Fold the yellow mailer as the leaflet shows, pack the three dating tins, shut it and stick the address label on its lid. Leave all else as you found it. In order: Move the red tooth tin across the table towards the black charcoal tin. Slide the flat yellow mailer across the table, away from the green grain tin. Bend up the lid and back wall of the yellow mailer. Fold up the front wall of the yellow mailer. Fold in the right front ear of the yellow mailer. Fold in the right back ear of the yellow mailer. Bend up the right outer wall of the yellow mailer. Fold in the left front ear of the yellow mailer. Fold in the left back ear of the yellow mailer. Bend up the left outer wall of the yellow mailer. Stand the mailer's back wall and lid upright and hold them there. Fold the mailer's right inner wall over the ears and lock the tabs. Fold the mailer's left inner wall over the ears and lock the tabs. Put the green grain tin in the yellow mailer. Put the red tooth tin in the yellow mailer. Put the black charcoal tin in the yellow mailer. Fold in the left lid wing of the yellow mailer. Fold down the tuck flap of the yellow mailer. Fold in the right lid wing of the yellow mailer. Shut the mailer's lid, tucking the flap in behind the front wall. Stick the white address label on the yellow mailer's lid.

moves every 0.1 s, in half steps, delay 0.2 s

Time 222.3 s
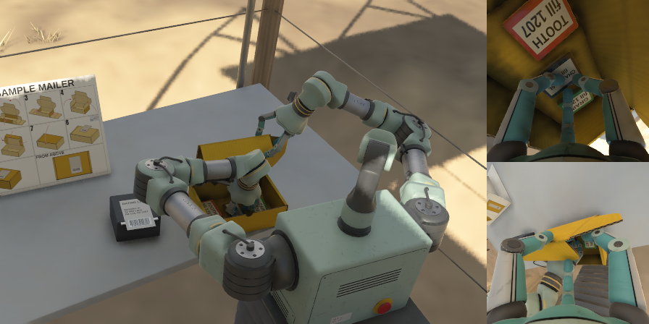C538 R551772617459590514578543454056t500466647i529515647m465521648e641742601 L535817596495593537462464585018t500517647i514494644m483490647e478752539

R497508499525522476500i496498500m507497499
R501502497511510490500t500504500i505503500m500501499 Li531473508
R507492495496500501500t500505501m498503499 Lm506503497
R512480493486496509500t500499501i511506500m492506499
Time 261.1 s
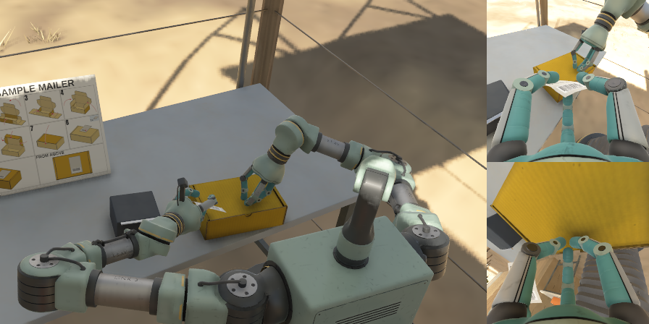C538 R540801586461591484575521437008t500488647i511506647m490506646e630760578 L508775551542527586576438482033t500524646i521488647m479487646e437743449

R493450492t500496500i504502500m496502500
R511420494t500491500i509506500m492505500
R538404499t500488500i511506500m489506500 Lm500501500
R577408506
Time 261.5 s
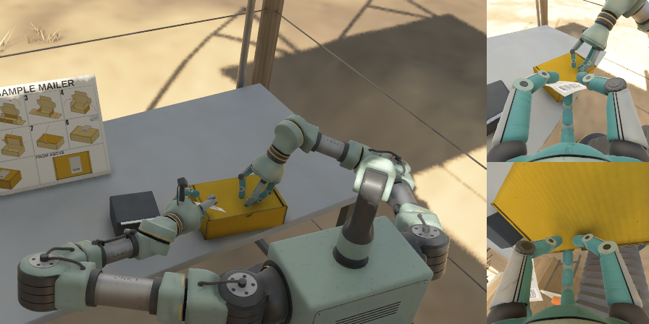C538 R539799586461591484575521437021t500481647i516509647m484509646e630760578 L508775551542527586576438482032t500524646i521488647m479487647e437743449

R605420513t500494500i506503500
R624436519
R626448518
R597464514 Lm500500499
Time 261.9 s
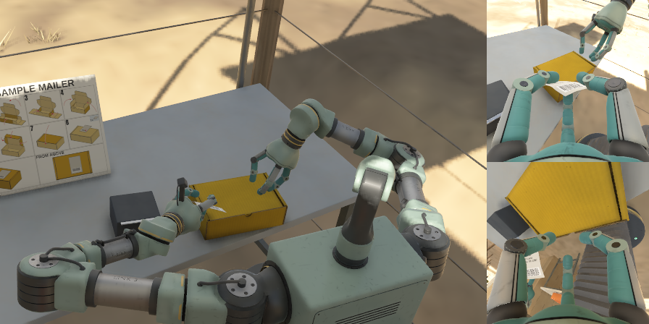C538 R550786587461591484575521437044t500470647i526515647m474515646e637752579 L507775551543527586576438482032t500524646i521488647m479488647e437743449

R558478507
hold
hold
hold
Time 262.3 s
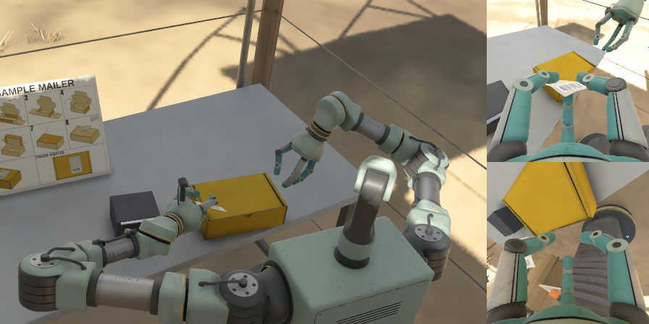C538 R564780589461591484575521437045t500470647i526515646m474515646e650748577 L508775551542527586576438482032t500524646i521488647m479488646e437743449

hold
hold
hold
Lm500500501
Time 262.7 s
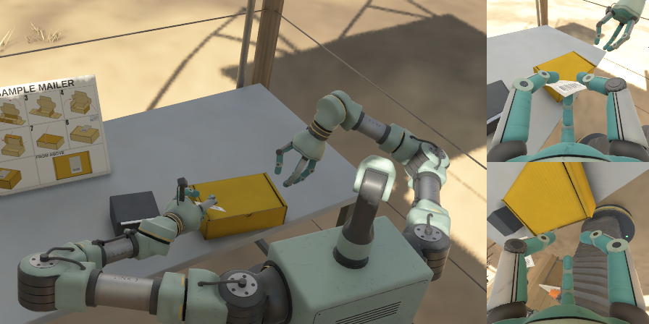C538 R564780589461591484575521437045t500470647i526515646m474515646e651748577 L508775551542527586576438482032t500524646i521488647m479488646e437743449

R501498497
R498498501502502499500t500504500i496498500m503498500 L503498503
R487496522503516490500t500505500m504498500 L513496525502496495500
R471494549503534480500t500505500i496498500 L527496550505492490500
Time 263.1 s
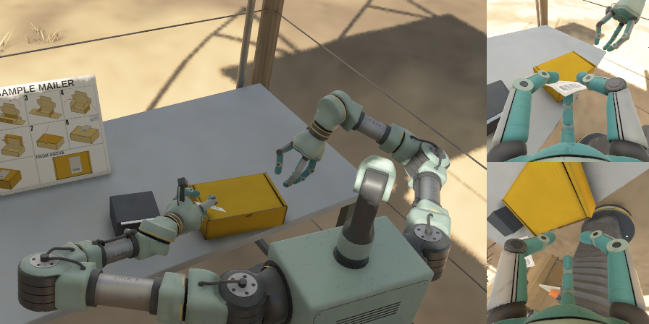C538 R564780589461591484575521437045t500470647i526515646m474515646e651748576 L508775551542527586576438482032t500524646i521488647m479488647e437743449

R460492572505548473500t500505500i496498500m504498500 L539496571505490485500m500499500
R454492583506556470500i496498500m504498500 L543496582506488483500
R448492585510560469500t500501500i499499500m501500500 L549496582506488483500m500499499
R441492579511562471500t500506498i493496497m506496497 L554498578508486482500m500500499
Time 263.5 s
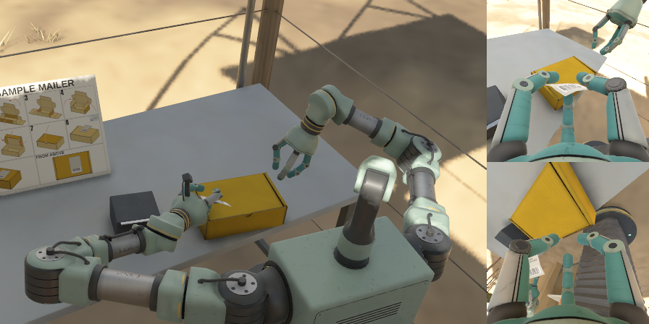C538 R560780597468594491565515426033t500476647i521512647m478513646e645744578 L511775558541524588574435484032t500524646i521488647m479488647e437746457

R429496562515562471500t500501500i499500500m501499500 L558500572507488485500
R416502544516562475500t500504498i495497498m505497498 L559504568507488485500
R406508528519562476500t500498501i502501502m499501502 L557508564506490487500
R405510520520560480500i502501501 L557514562506490487500
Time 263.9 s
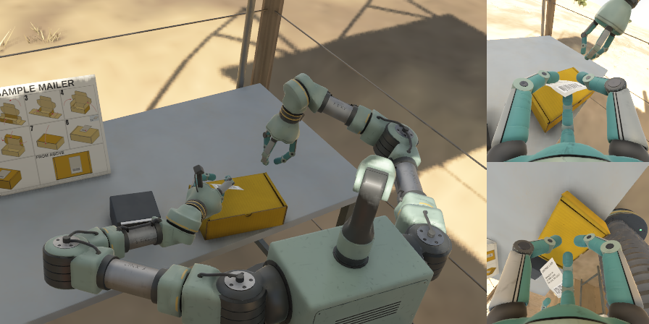C538 R551779609483598504540511409025t500480646i517510645m482510645e628737580 L519775571537517591569429486032t500524646i521488647m479487646e442754472

R430506513516544486500 L556520560506490487500
R460502506512526491500 L555524559504492488500m499501500
L551526552504494492500
L544522544502496495500
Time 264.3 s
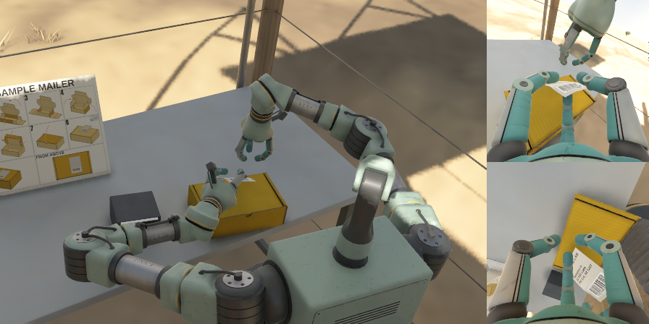C538 R538781613496599516514516402027t500479647i519511646m481511647e607733577 L527777581533512594564424487032t500524646i521488647m479487646e449763485

L529516528m500500501
hold
hold
hold
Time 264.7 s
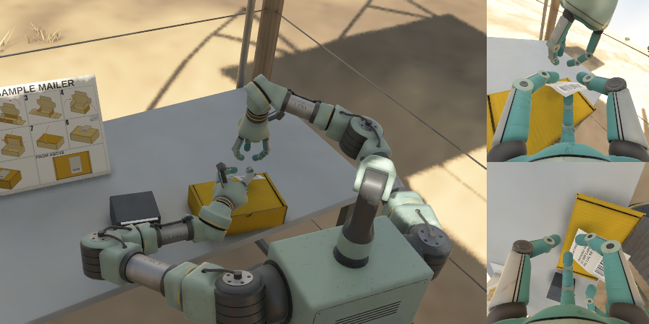C538 R538781614498598518512518402028t500478647i519511646m481511647e604733577 L533781588531510594562422488033t500524646i521488647m478488647e456770493

hold
hold
Lm501500499
hold
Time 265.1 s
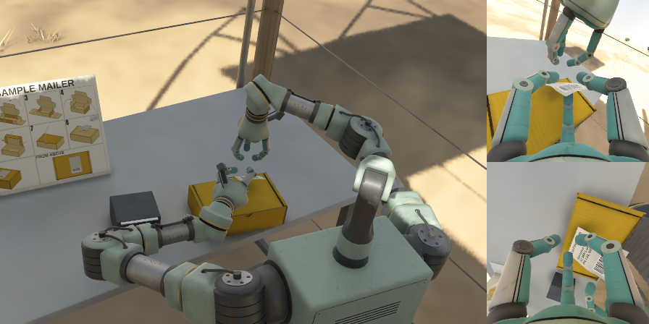C538 R537781613498598518512518402028t500478647i519511646m481511647e604733577 L533781588531510595562422488033t500524646i521488647m478488647e457770494

Lm501499499
hold
hold
Lm499500500
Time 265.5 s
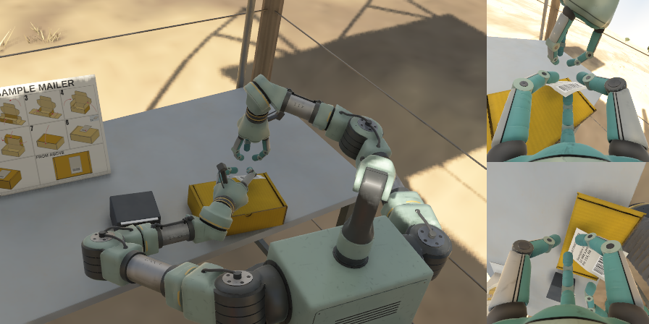C538 R537781613498598518512518402028t500478647i519511646m481511647e604733577 L533781588531510595562422488032t500524646i521488647m480488646e457770494

hold
Lm499500501
hold
hold
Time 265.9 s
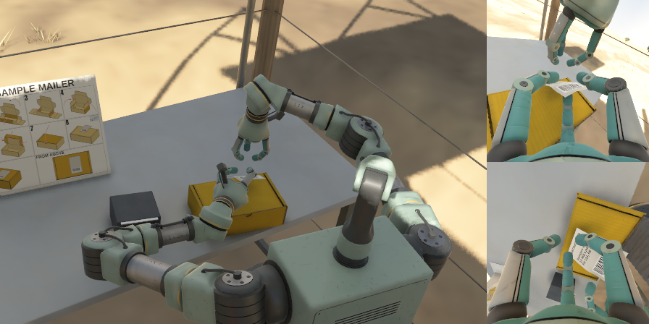C538 R537781613498598518512518402028t500478647i519511646m481511647e604733577 L533781588531510595562422488032t500524646i521488647m479488646e457770494

hold
hold
Lm501501500
R501504496 L500502500500502500500
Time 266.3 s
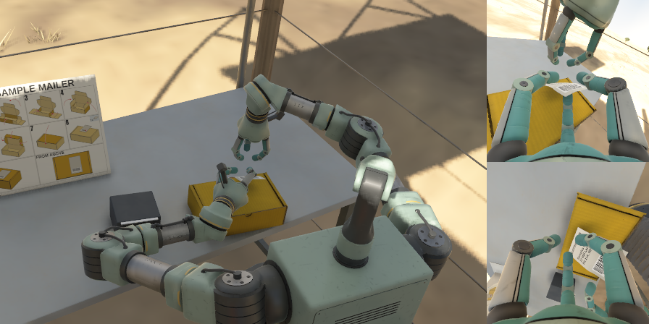C538 R537781613498598518512518402028t500478647i519511646m481511647e604733577 L533781588531510595562422488033t500524646i521488647m478487647e457770494

R497514491 L499512503501504497500
R493526488 L498522505501506496500m500501499
R490532484 L499528504502506493500
R490536484e485538499 L500528500500506494500
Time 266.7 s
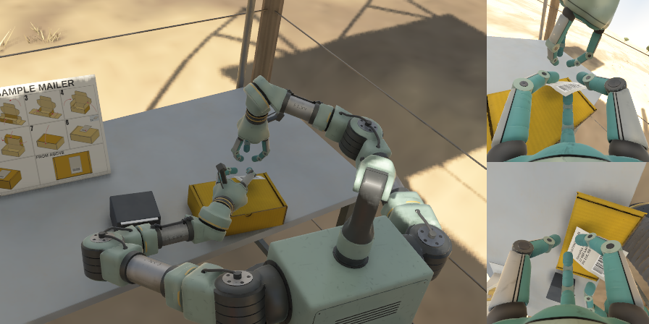C538 R537782613498598518512518402028t500478647i519511646m481511647e604733577 L533782588532510594561422487032t500524646i521488647m479488647e457770493

R490538484e489540498 L502528495495504493500
R490536484498502501500e487538498 L504524492490502495500m500499500
R490538484e486532497 L505522492487502494500
R491530486 L505520492485500495500
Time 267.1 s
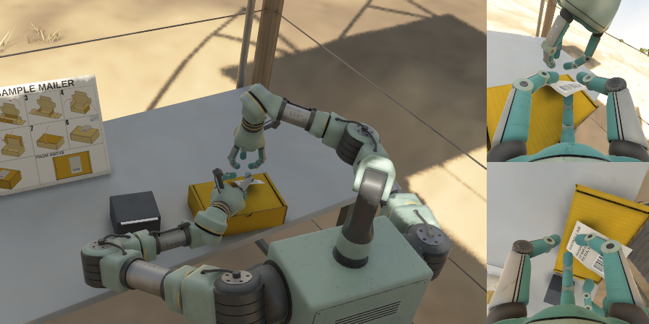C538 R535788611498598518512518402028t500478647i519511646m481511647e603738577 L533787589535509593558420486032t500524646i521488647m479489646e457774491

R497520491500500500500 L504522492485500493500
L502518495485500495500
R501500497 Lm499500501
hold
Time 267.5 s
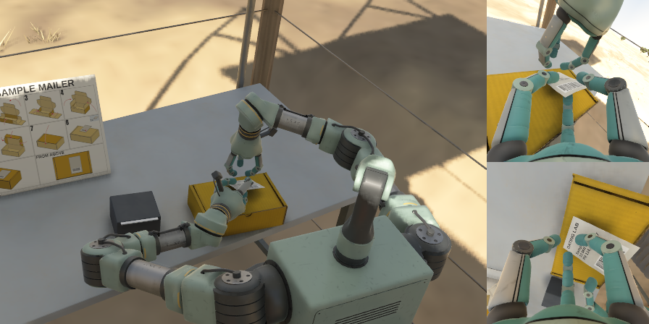C538 R534793609498599517511517402028t500478647i519511646m481511647e602742576 L534791588536515592555417492032t500524646i521488647m479488646e457774491

hold
hold
hold
R502512495 L504498494500498500500
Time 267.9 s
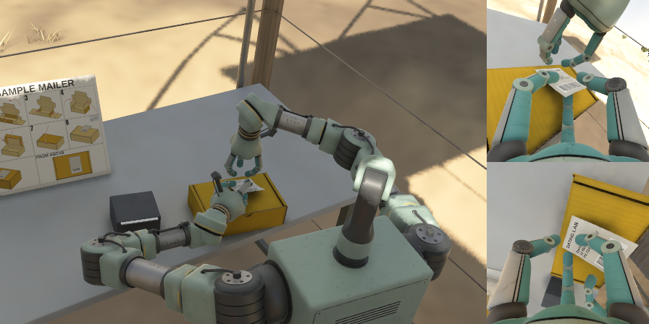C538 R534793609498599517511517402028t500478647i519511646m481511647e602742576 L534792587536518592555416495033t500524646i521488647m478488647e456773492

R504526494 L505498490500494500500
R504538494 Lm501500500
R504540494
R502536495 Lm501500499
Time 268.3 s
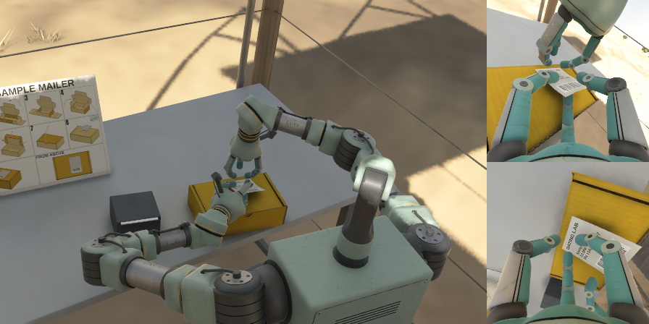C538 R534796609498598517511517402028t500478647i519511646m481511647e602743576 L534792587535518592555416496033t500524646i521488647m478488647e457773492

R503532497
R503528497
R503524497
hold
